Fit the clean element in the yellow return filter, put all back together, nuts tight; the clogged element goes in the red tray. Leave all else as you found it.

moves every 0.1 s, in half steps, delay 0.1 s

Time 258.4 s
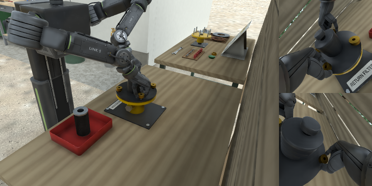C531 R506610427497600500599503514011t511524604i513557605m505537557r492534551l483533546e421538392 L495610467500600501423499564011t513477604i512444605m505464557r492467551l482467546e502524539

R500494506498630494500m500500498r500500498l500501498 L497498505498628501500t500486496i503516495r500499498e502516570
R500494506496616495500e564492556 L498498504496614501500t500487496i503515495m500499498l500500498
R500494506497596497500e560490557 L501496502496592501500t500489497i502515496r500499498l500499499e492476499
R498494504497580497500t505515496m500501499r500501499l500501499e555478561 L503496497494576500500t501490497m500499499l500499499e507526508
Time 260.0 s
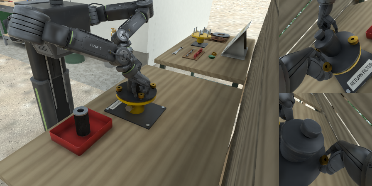C531 R506610428498600499597502525018t512518604i512561605m505536559r492533552l482533546e422537393 L495610467499600499417499555018t512481604i512438606m505464555r492466550l482466544e507538544

R497500497503378497500i500501500m500500502 L498500501503380497500m500500504r500500504e437410356
R497498500503366497500t500504500i500495500m500500502r500500503l500500502 L500498503503368497500t501495500i500506500m500500504r500499504l501501503e419412356
R495498504503360497500 L500496503503360497500e413430369
R498496507503400497500t500504500i500498500 L500496503502400499500t500496500i500506500e421440402
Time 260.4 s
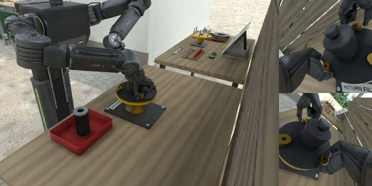C531 R506610427498600499560502580018t512518604i512561605m505536562r492533554l482532549e424554392 L495611467500600500400500490017t512481604i513439606m505464561r492466554l482467549e498525521

R498498507502486499500t500504500i500501500e511500509 L498496501500486500500i500504499e446446459
R497498505500568500500i501494499m500501499 L498496501500570500500t500493498i501510497m500500499r500500499l500499499
R494498502497618500500t501509498i502488498m500500498r500501498l500501498e436450450 L495496504500618500500t502486496i502515495m500500497r500500497l500500498e536494575
R495496504500630497500t502514496i503483495m500500497r500500497l501500498 L495496504500630500500t501484495i502516495e563522607
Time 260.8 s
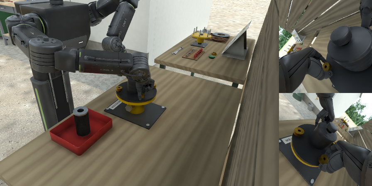C531 R506610427499600499539501592013t512522604i512559605m506536562r492533555l482532550e427556395 L496610466500600500406500467012t513478604i513443605m505464562r492466555l482467550e488515511

R498496504502624496500i502483495m500500497l501500498 L498496504500624500500i503517495m500500497l501500498e565532615
R497496505503614497500t502514496i502482495m500500497r500500498l501500498 L497496503499614498500m500500497r500500498l501499498e559542621
R494496505503610497500t502516495i502484495m500500497r500500498l500500498e505440512 L497496503499612498500r500500498e557560633
R495496504503612497500r500500498l500500498e515478514 L497496503497614500500m500500497r500500498l500500498e550578641
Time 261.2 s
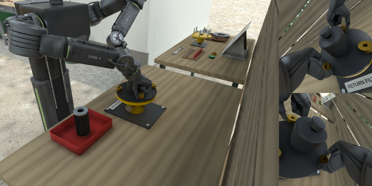C531 R506610428499600499591502542011t512523604i513556605m506536559r492534552l483533547e421542391 L495610467500600501408500539011t514477604i513443605m505464558r492466552l483467547e498519529

R497496503500618497500m500500497r500500498l500500498 L498496504498618501500e535576633
R500494503499628496500 L498498504500628500500m500500497r500500498l500500498e518554606
R500494503499628496500t504514496i502483495m500500497r500500498l500501498e560496548 L498498504498626501500
R500494503497612497500 L497496503496610501500e488468513
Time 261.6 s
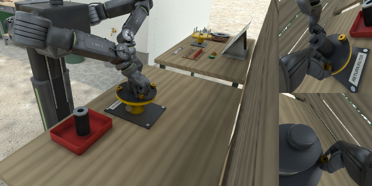C531 R506611428498600501597502475010t511524604i513557605m506536555r492533550l483533545e424538394 L495611467500600502455498589010t512476604i514443606m505464555r492466550l482467545e505530551

R498496501499592498500e557492554 L500494500494588500500t503487496m500499499r500499498l500499499e493480501
R497496503497578500500i502485495m500501499r499501499l500501499e552480558 L502494499494574500500e509536513
R497496503497564500500e543472556 L502494499496560501500
R498494504498542501500t504517495 L498496501497540503500
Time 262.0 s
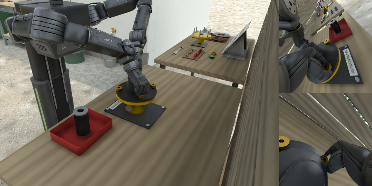C531 R506610428500600501567500426011t511522604i513556605m506537553r492534548l482534544e433537403 L495610467501600501511499599011t513477604i514443606m505463553r492465548l482466544e504528554

L498496501498522501500t501485496m500499499r499499499l500499499
R497496503500508500500t506517495i501485495r500501499
hold
hold
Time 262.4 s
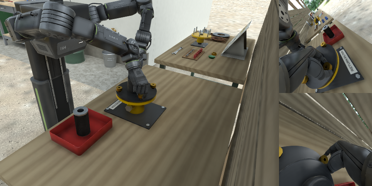C531 R506610428500600500552500415012t511523604i513556605m506537553r491535548l482535543e437534408 L495610467500600500529500596012t514477604i514444606m505462553r491465547l482465543e506535556

R498494501500474500500t504514496i502487496 L498496501502472499500t500486496i501514496e494470490
R498494501500446500500t502506499i501495499 L497496503502444499500t500494499i500506499e490456488
R498494501500424500500t499500500i500501500 L494496502500426500500t500501500i500499500
R498496501500406500500t499499500i500501500 L494498502500408500500t500502500
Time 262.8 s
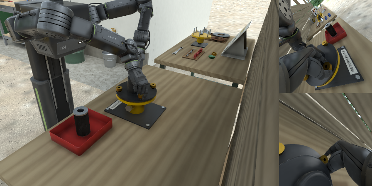C531 R506610428500600500562500422012t514522604i512556605m506537553r492535547l482535543e435534406 L495610467500600501516499599012t514477604i514443606m505462552r491464547l482465543e505532555

R498498501500386500500t498498500i500501500e443498449 L497498500499386498500t501502500i501499500e512536487
R497500503500378500500i500502500 L502496499496376498500t500503500i500499500
R496500501501380502500t498497500i500503500 L503494495495378497500t500504500i500499499e511532443
R496498498500390500500 L500494497495388497500e505514427
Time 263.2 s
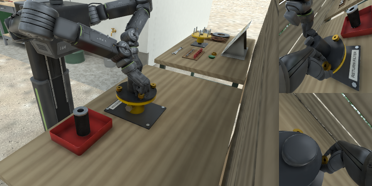C531 R506610428499600500593500463016t513520605i512558605m506537553r492535547l482535543e426533398 L495611468500600502466498594016t514479604i514439606m505462552r491464547l482465543e506535554

R500496500502396499500t500498500m500500502r500500501l500500501e473548468 L497498500497394497500m500500501r500500501l500500501e495484402
R502496499502400496500m500500505r500500503l500499503e477596461 L496498501499398498500i499500500m500501504r500500503l500501503e480458388
R500498497503400497500r500499503e485628468 L497500500502398499500t499501500m500500505r500501503l501503503e466434381
R496500495503388500500m500500505r500499506l500499505 L497500500503388500500m500500505r500501505l500501503e445422365
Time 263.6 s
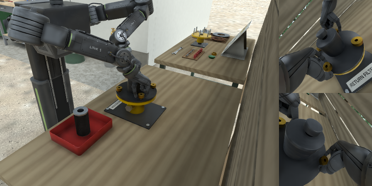C531 R506610428499600499594502535019t512517605i512561605m506537555r492535548l482534544e421539392 L495610467500600499411500546019t514482604i514438605m505462554r491465548l482465544e506534540

R496500498503372500500t501504500i501496500m500499506r500499506l500499505 L498500501503374500500t499498500i499502500m500501507r500501506l500501505e424418360
R497498503504362499500t501506500i501494500 L500498503502364499500t499495500i499505500r500501505l500500504e421436368
R498498507506372498500i500494500 L500496503502374499500i500505500e426456392
R497498508503450497500t500502499i500496499 L498496501502450499500t500496500i500505500e450464445
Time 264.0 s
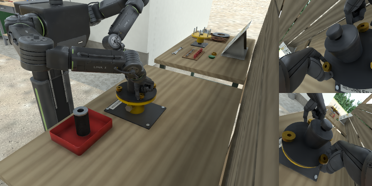C531 R506610427498600499549502587015t513520605i512560606m506536562r492534555l482533550e426556394 L495611467500600500402500478016t513481604i512440605m505463562r491466555l482467549e495521518

R495498507500538497500t500505498i501491497m500501498r500500499l501500499e476486478 L497496503502538499500t501498499
R494496502497604500500t501512496i502487496m500500497r500500497l501500498e437458449 L495496504500604500500t501491498i501509498m500500498r500500498l501500499e514478554
R494496502499630498500t502515496i502486496 L494496505500630500500t501486496i502514496m500500497l501500498e544500591
R495496504500628497500t504515496m500500497l501500498 L495498504500628500500t500483496i502515495r500500497e553516605
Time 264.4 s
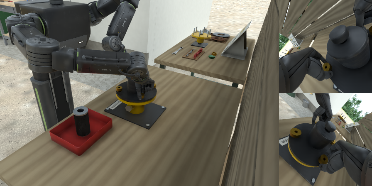C531 R506610427499600499548501587012t511523604i512557605m506537561r492534554l482533549e426555394 L496610467501600500403501477013t514480604i512443606m505464562r492466555l482467550e490515514

R497496505502618496500t504513497i503485496r500500498l501500498 L497498503500620500500t500485496i503515495m500500497l501500498e559534618
R494496505503612497500m500500497r500500498e497432508 L497498503498614501500t500484496i503517495r500500498l500500498e560558628
R495496507503612497500t504514496i502486496m500500497r500500498l500500498e508472509 L497498503498614501500t499485496m500500497r500500498e556578642
R495496507502618496500r500500498l500500498 L498498504497618500500r500500498l500500498e544586639
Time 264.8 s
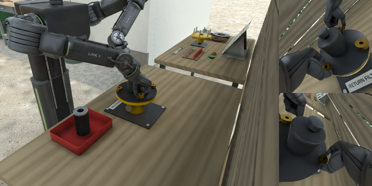C531 R506610427498600499594502533011t511523604i513557605m506537558r492534552l483533547e421541391 L495610467500600501412500548011t513477604i513444605m506463558r492467552l483467547e499520532

R498494507499626496500 L498498504499624498500e526572623
R500494506498630494500t505513496m500500498r500500498l500500498e560494546 L498500504500630500500t501484495m500500497r500500498l500499498e508536583
R500494506498618494500 L498498504497618500500
R500494506497602497500e562482560 L501498502496600501500t501487496i502517495r500499498l500499498e495488510
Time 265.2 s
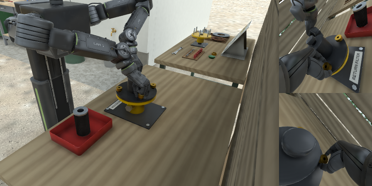C531 R506611427498600501593502463011t511524604i512557605m506537555r492533550l482533545e425540395 L495610467500600502466498594010t513477604i513443606m506463556r492467550l482467545e505531553

R500496506497588497500t505515496i502487496m500501499r500501499l500501499e560466567 L502496499494584500500e505526509
R501494504499562498500t503509498i501492498e548460562 L502496499496558501500t501492498i502510497
R501494504499508498500t500501500i500498500m500500501r500500501l500500501 L498498501497508500500t499498500i501501500r500501501l500500501e505520506
R501494502499458498500t500499500i500501500m500499501r500499501l500499501 L497500503500460500500t498499500i500498500e502508509
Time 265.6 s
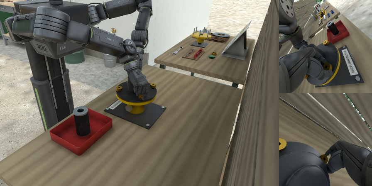C531 R506610428500600501561501421012t511523604i512557605m506537553r492534548l482534543e435536405 L495610467500600500518500598011t514478604i512444606m506463554r492466548l482466543e505533556

R498496501499422498500t501498500 L494500502500424500500t498500500i500498500e505526515
R498498501499398498500t501498500i500501500e448494452 L494500500500400500500t499502500i500498500
R498500501500382500500t501498500i500502500 L500498497499382498500t500503500i500498500
R497500500502380499500e448496458 L502496496496378498500t500504500i500498500
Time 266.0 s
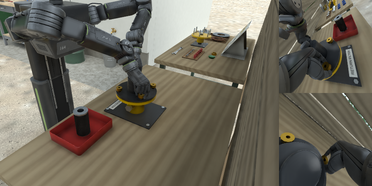C531 R506610428499600500584500446015t510520604i512559605m506536554r492533549l482533545e430533401 L494611468500600502485498599014t512478604i513439606m506463554r492467549l482466544e506537558

R496498498502386499500t501498500m500500502r500500501l500500501 L502494496495382497500e508518430
R496496498502392499500t501498500m500500505r500500503e471518472 L499496498497390497500m500500503r500500501l500500501e500482408
R500494500502398496500l500501503e474566464 L497498500499396498500i500501499m500500505r500500502e487452390
R500496500503400497500t501499500m499500505l500500503e477612461 L497498500500400497500m500500505r500499504l501502503e475432382
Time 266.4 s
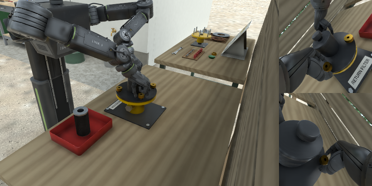C531 R506610428498600499599502512018t511518604i512561605m506536556r492533550l482533545e423533395 L495610467499600500425500566018t512481604i513437606m506464554r492467550l482466544e507540548

R499498498503396497500r500500502 L499498498502396499500t501501500m500500505l501502503e459422372
R497500497502382499500r500501503l501499502 L500498500502382499500r500499503e438412361
R497500500503368497500t501504500i501495500m500500502l501500502 L500498503502370499500t500496500i500504500m500500503r500500503l500500503e421416359
R497498505504358499500i500495500 L498496504503360497500e415432367
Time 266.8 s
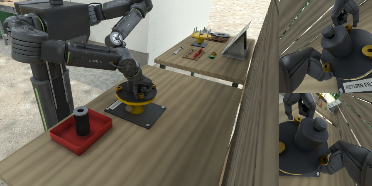C531 R506610427498600499574502567019t512518604i512561605m505536561r492533553l482532548e421550391 L495611467499600499400499510018t513482604i513438605m506464561r492466554l482468548e502528527

R495496507506398498500i500499500 L497496503502400499500i500504500e420442400
R497496505503486497500t500503501m500501500 L498496501502486499500t500496500i500504500e447448456
R497498503499570498500t500501500i501496499 L498496501500570500500t500498500i500502500
R496498501497620500500t500507499i501490498m500500499r500500499l500500499e436452450 L495496504501618502500t501492498i501508498m500500498r500500498l500500499e536494575
